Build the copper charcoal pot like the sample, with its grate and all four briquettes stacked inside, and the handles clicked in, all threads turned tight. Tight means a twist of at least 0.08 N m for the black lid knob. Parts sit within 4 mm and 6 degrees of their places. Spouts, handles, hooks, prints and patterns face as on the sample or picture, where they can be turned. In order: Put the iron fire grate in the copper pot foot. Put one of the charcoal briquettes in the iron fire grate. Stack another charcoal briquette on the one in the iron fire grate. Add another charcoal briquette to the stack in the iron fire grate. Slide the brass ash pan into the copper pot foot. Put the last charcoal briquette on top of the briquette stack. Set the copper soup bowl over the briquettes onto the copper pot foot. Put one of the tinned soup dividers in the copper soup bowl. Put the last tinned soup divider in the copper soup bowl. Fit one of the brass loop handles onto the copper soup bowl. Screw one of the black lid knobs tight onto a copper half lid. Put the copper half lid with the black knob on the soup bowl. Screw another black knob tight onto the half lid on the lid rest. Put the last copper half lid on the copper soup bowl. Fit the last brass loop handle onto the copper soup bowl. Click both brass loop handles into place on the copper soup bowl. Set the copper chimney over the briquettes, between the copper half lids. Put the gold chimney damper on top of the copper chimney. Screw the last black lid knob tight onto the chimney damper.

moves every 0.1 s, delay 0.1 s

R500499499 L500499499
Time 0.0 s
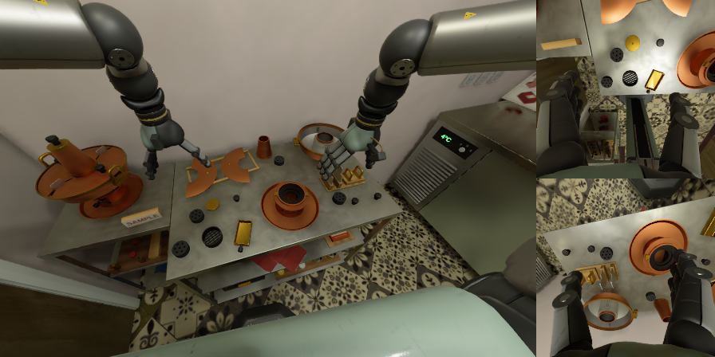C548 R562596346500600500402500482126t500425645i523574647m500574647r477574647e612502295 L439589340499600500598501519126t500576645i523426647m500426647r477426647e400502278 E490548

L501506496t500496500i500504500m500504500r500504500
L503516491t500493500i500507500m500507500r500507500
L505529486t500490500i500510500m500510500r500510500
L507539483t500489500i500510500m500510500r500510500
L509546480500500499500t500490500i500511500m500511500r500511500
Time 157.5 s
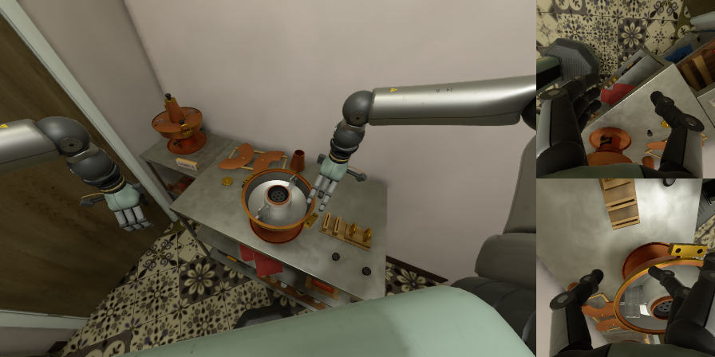C548 R559630350500600500447500415066t500458645i523602629m500541647r477602629e617531309 L400629325500600500466500594074t500547645i523456646m500455647r477455647e369536261 E490548

R538526477500495500500
R537528478500495500500e526526477
R536529478500496499500e525531476
R535529479500496499500e522528475
R531526481500496500500e519524475
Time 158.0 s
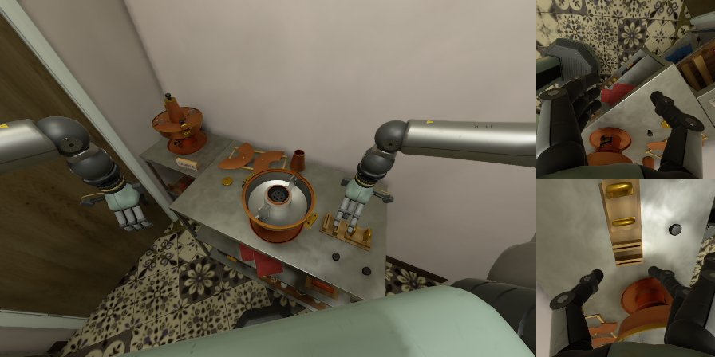C548 R578643340500600500455500411066t500457645i523602629m500541647r477602629e630542298 L400629325500600500466500594074t500547645i523456646m500455647r477455647e369536262 E490548

R526522484500497500500e513518480
R518519489e509512487
R509517494e502510497
R502512498500499500500e500507502
hold
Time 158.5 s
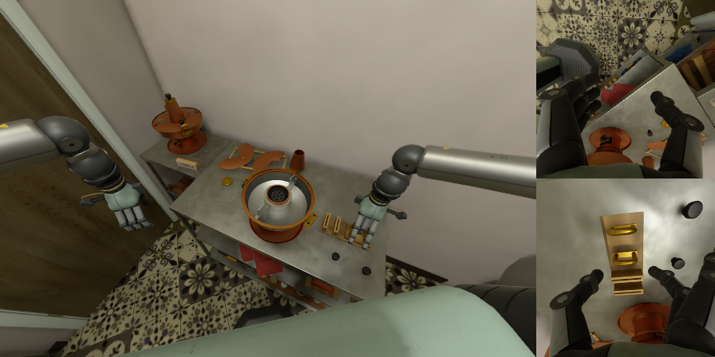C548 R590656333500600499459499409066t500457645i523602629m500541647r477602629e637551288 L400629325500600500466500594074t500547645i523456646m500455647r477455647e369536262 E490548

hold
hold
R500499498
hold
hold
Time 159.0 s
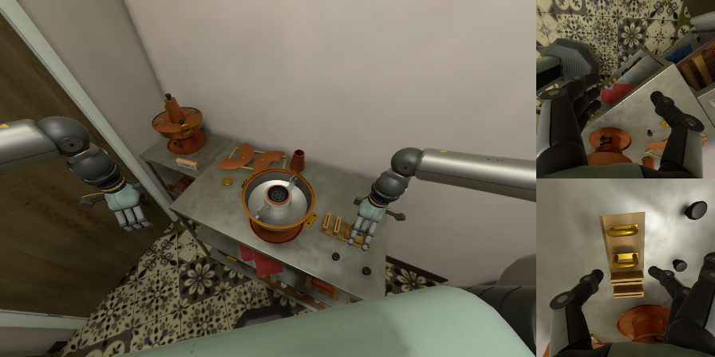C548 R590657333500600499460499409066t500457645i523602629m500541647r477602629e637552288 L400629325500600500466500594074t500547645i523456646m500455647r477455647e369536262 E490548

R499500499
hold
hold
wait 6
R499507500
R499516500
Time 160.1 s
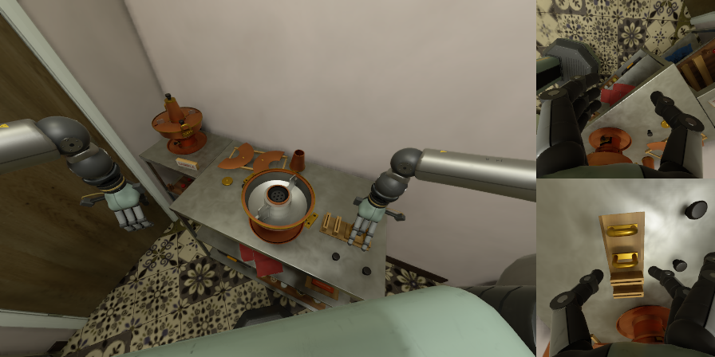C548 R590659334500600499459499409066t500457645i523602629m500541647r477602629e637552289 L400629325500600500466500594074t500547645i523456646m500455647r477455647e369536262 E490548

R499522500501500499500
R500522500e495511507
R500519499
R500513499
R499506499
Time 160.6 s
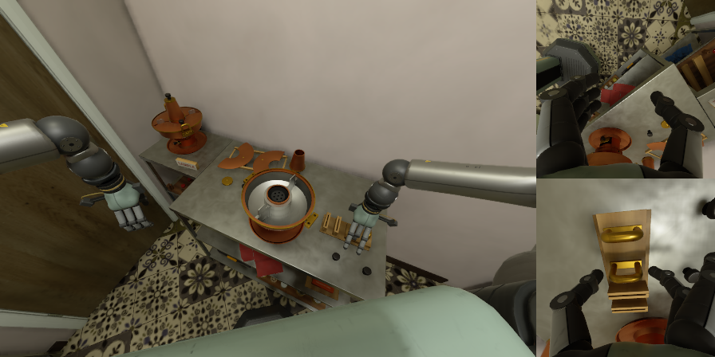C548 R589669334501600500459500409066t500457645i523602629m500541647r477602629e635556292 L400629325500600500466500594074t500547645i523456646m500455647r477455647e369536262 E490548

hold
R500499499
hold
Rt500502500m500498500
Rt500505500m500495500
Rt500508500m500491500
Rt500511500m500489500
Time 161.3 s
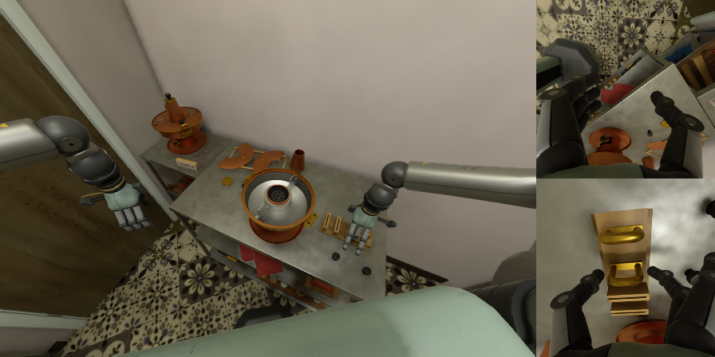C548 R589670334500600500460500409061t500460645i523602629m500539647r477602629e635556292 L400629325500600500466500594074t500547645i523456646m500455647r477455647e369536262 E490548

Rt500512500m500488500
Rt500512500m500489500
R500500499t500505499i500499501m500490498r500499501
Rt500514496i500494505m500476492r500494505
Rt500522492m500463485
Rt500523492i500494505m500464485r500494505
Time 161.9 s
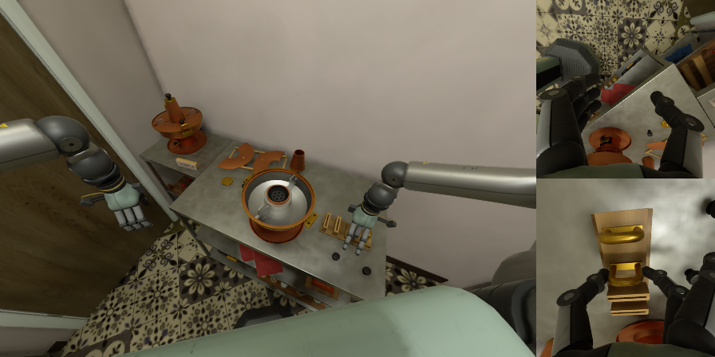C548 R589670334500600500459500409045t500468645i523601630m500530647r477601630e635556292 L400629325500600500466500594074t500547645i523456646m500455647r477455647e369536262 E490548

Rt500526491i500494505m500462484r500494505
Ri500493505r500494505
Ri500493505r500493505
Ri500493504
Ri500493504
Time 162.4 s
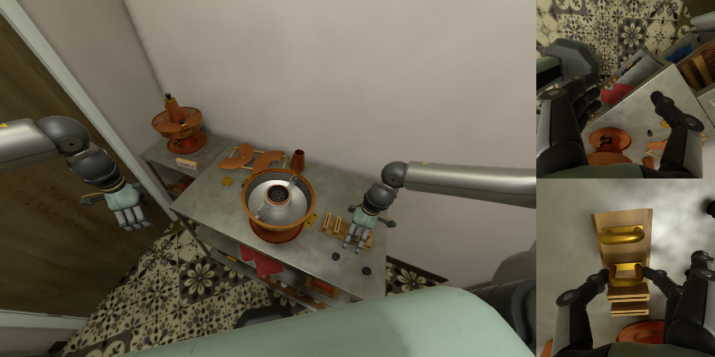C548 R589670334500600500459500409043t500469645i523591638m500530646r477592638e635556292 L400629325500600500466500594074t500547645i523456646m500455647r477455647e369536262 E490548

R500497499i500493504r500496502
R500487499i500493504r500496502
R499474499i500494503r500496502
R494461501r500495502
R488454504500501500500
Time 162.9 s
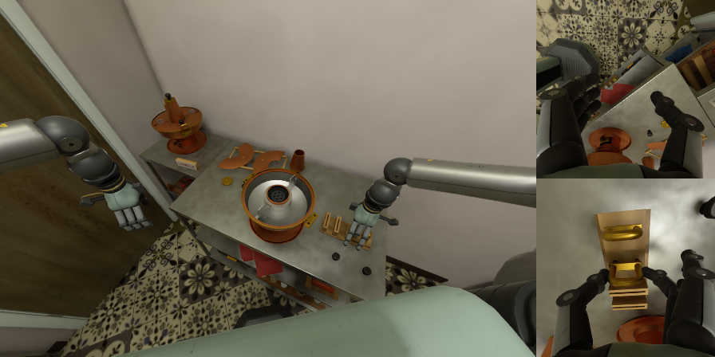C548 R589664334500600500460500409043t500469645i523581644m500530646r477585642e636555290 L400629325500600500466500594074t500547645i523456646m500455647r477455647e369536261 E490548

R476455508500502500500i500498501r500495502
R467460512500503500500r500496502e482484526
R462463515499503500500e478480532
R460462516499503500500e474473533
R460462515500502500500e470466531
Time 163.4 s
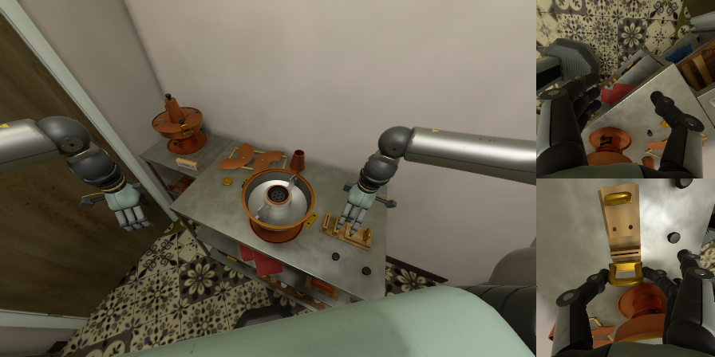C548 R574640340500600500455500410043t500469645i523578645m500530646r477578645e628545301 L400630325500600500466500594074t500547645i523456646m500455647r477455647e369536262 E490548

R462462514500502500500e467464528
R462464514500503500500e466465525
R460467515500503500500e463466523
R456473517500503500500e458469523
R453480519500503500500e453479525
